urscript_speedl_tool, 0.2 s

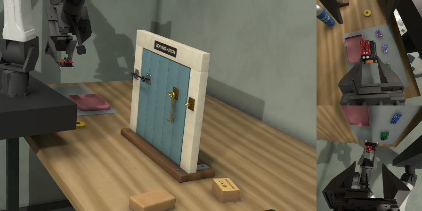R -261 278 1520, -25 62 75, -93 6 -36, 75. L -286 344 1590, 20 84 -51, -94 1 -35, 44. Camera 483, 3 29 96, 100 -9 0

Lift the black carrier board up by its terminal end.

speedl(in_tool([0.002, -0.001, 0.010, -0.02, -0.02, -0.05]), a=5) # right
rq_move(0) # right
speedl(in_tool([0.058, 0.031, 0.005, 0.02, 0.02, -0.13]), a=5) # left
rq_move(123) # left
